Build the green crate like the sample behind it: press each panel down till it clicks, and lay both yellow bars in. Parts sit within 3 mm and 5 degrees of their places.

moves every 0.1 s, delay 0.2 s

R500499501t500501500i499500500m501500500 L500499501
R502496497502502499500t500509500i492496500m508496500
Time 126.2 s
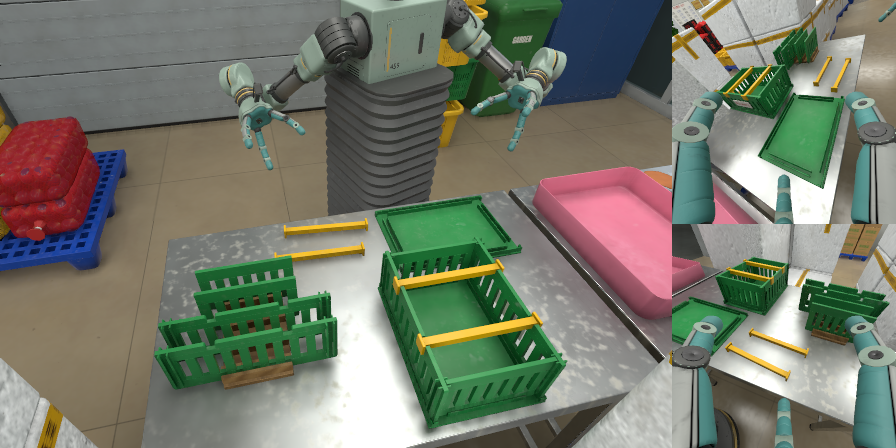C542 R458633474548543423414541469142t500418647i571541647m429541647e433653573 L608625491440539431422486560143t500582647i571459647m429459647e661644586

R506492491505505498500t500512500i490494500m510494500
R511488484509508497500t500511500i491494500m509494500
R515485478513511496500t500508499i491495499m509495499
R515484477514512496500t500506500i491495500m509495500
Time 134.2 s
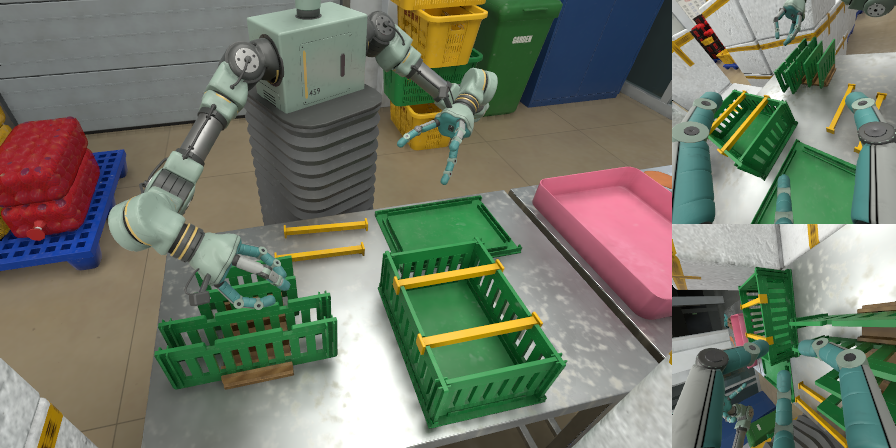C542 R476636363579561499448568552039t500472646i524514646m476514646e408631423 L555625451446539425416486553143t500582647i571459647m429459647e599644551

R515496494514501516500e525460477
R508493494513503516500e522458479
R502490493511504517500e520457482
R496487492510506517500e519456484
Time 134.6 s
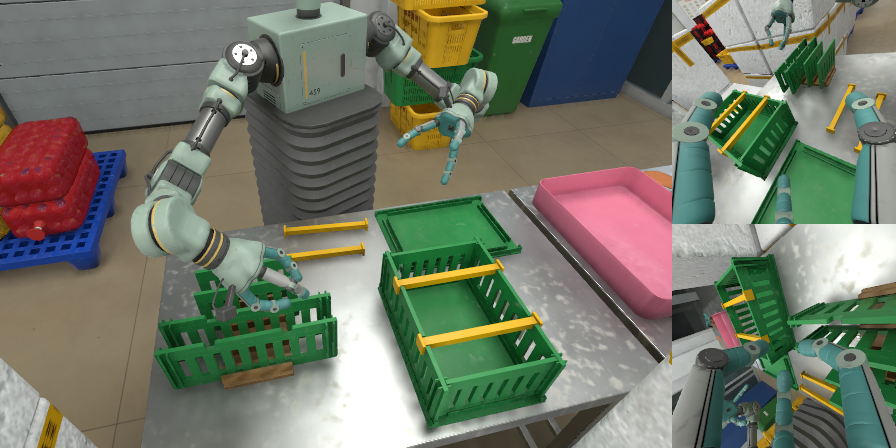C542 R481637361567573511438548562039t500472646i524514646m476514646e416619415 L555625451446539425416486553143t500582647i571459647m429459647e599644551

R491485492509507517500e518457487
R486482491508509517500e516457490
R481479491507510516500e515459492
R477477491506512515500e511460494
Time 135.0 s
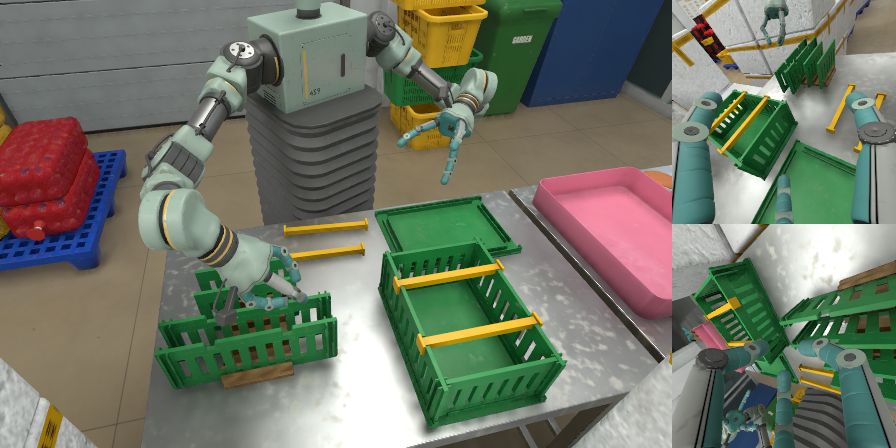C542 R479633358553583515435529570039t500472646i524514646m476514646e421605411 L555625451446539425416486553143t500582647i571459647m429459647e599644551

R475475491505513514500e510461495
R472473492504513513500e508461498
R471472492503514512500
R469471493503514512500
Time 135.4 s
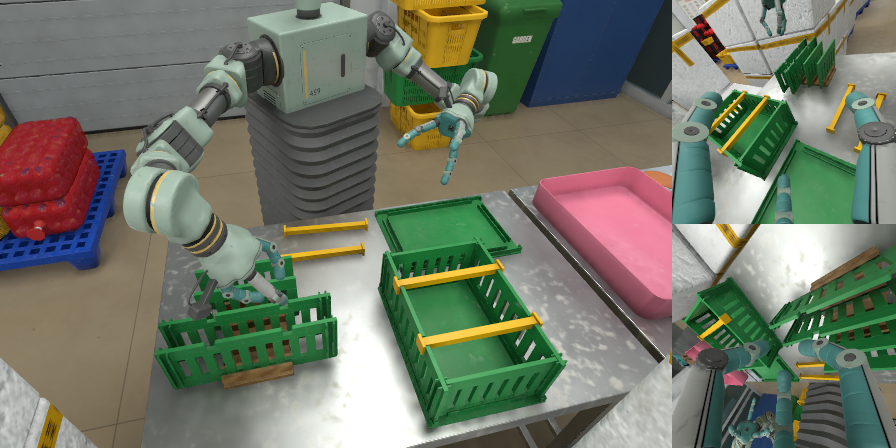C542 R471626354541590514442514580039t500472646i524514646m476514646e423593409 L555625451446539425416485553143t500582647i571459647m429459647e599644551

R469471495502514511500
R470471496502514509500
R471472498501513508500
R472474499501513507500
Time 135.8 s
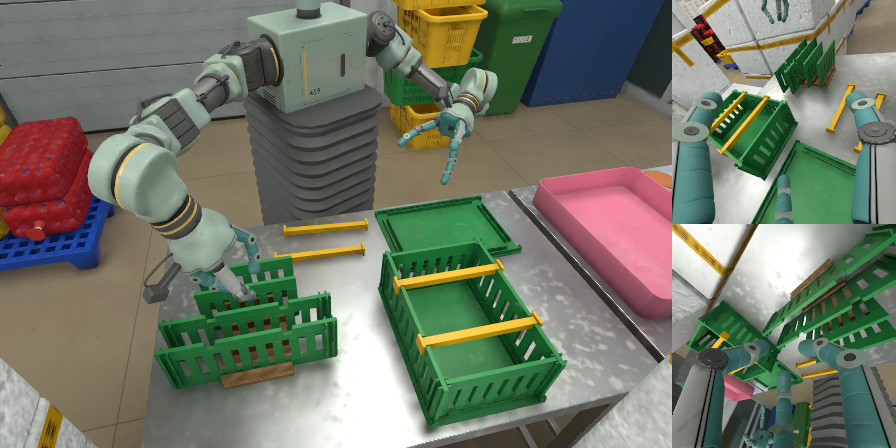C542 R461618351532594511454505589039t500472646i524514646m476514646e424582410 L555625451446539425416486553143t500582647i571459647m429459647e599644551

R474476500501512506500
R476478501501511505500
R479479502501510504500
R482482502500509503500
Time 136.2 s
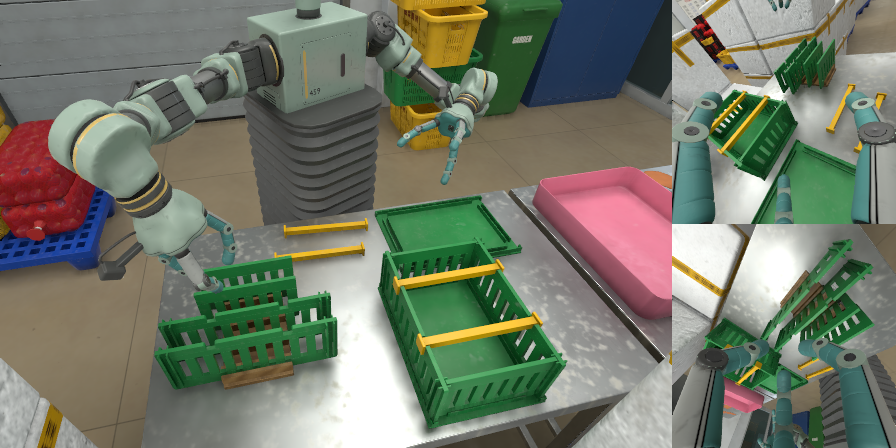C542 R452610349527596508467501594039t500472646i524514646m476514646e423575411 L555625451446539425416486553143t500582647i571459647m429459647e599644551

R484485502500507503500
R487488503500506502500
R491491503500504502500
R495494503
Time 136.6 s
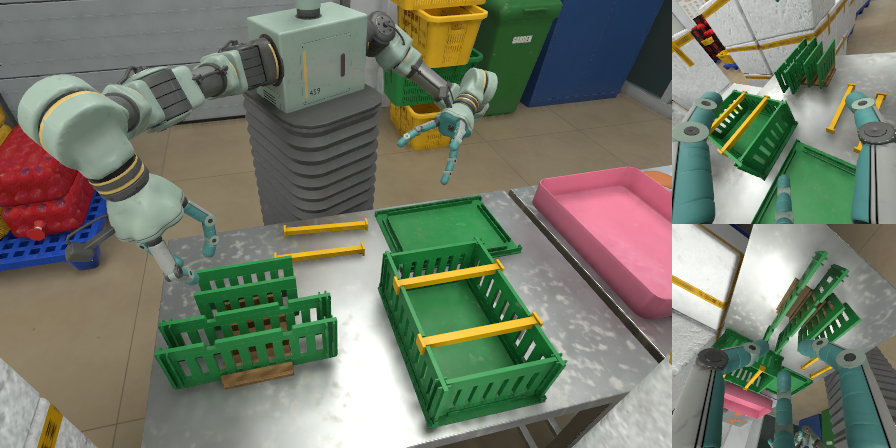C542 R446605349524597506475500597039t500472646i524514646m476514646e423571412 L555625451446539425416486553143t500582647i571459647m429459647e599644551

hold
hold
hold
hold
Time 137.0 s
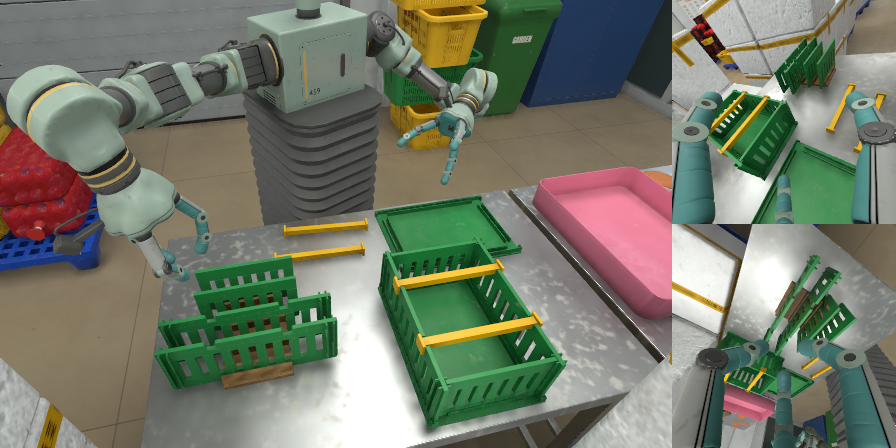C542 R445604349523597506477500597039t500472646i524514646m476514646e423570412 L555625451446539425416486553143t500582647i571459647m429459647e599644551

hold
R501498505e499498501
R501498506
hold
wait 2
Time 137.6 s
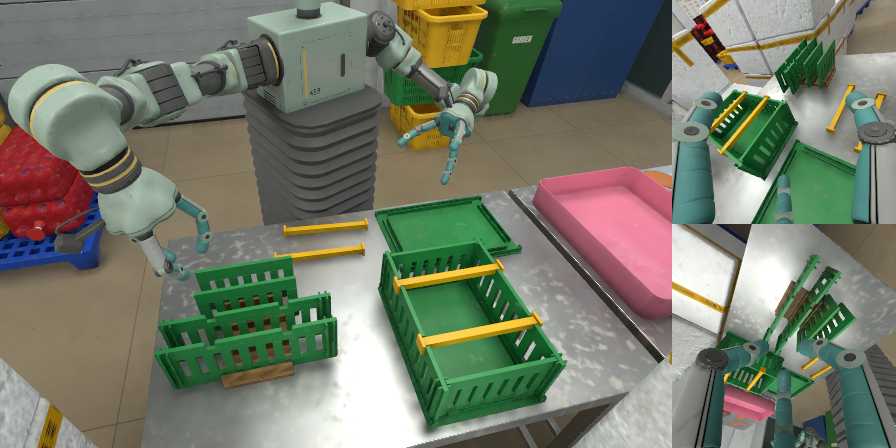C542 R445604350523597506477500597039t500472646i524514646m476514646e421570412 L555625451446539425416486553143t500582647i571459647m429459647e599644551

hold
R503509503 L517494504499496500500
R505520504 L535488508497492499500
R508534505 L554481514496487499500
R511544506 L563477520495484498500
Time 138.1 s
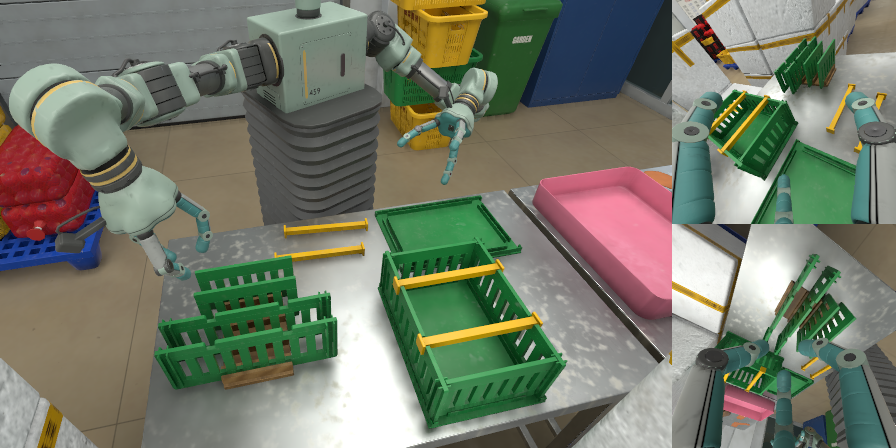C542 R445605350523597506477500597039t500472646i524514646m476514646e419572412 L557625452448539424415486551143t500582647i571459647m429459647e600643553

R513552506 L568475525494482498500e511487540
R514556506e489537499 L568474529494482497500e508489541
R515557505 L567474533494482497500e506488542
R515557505 L565474537495482497500e505487543
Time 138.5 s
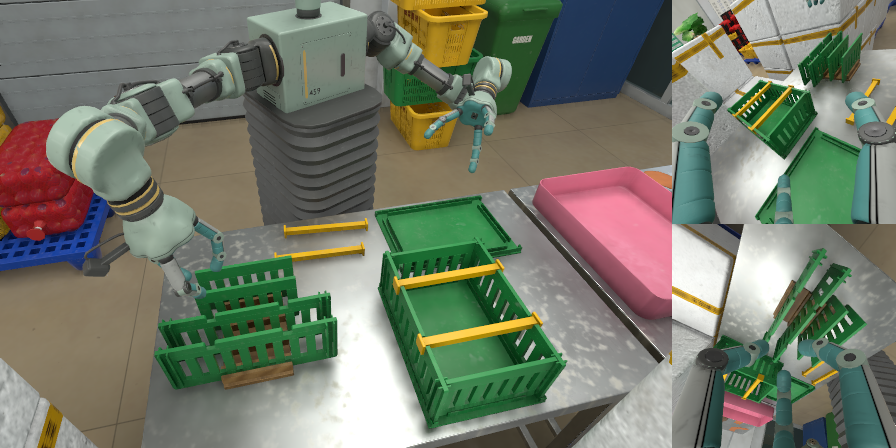C542 R449620351523597506477500597039t500472646i524514646m476514646e413584412 L578618458463535414407490536143t500582647i571459647m429459647e603639566

R514554505 L562475540495482497500
R512550505 L557476540495483497500
R510541504 L547479536496486497500
R508532504 L536483531497488497500
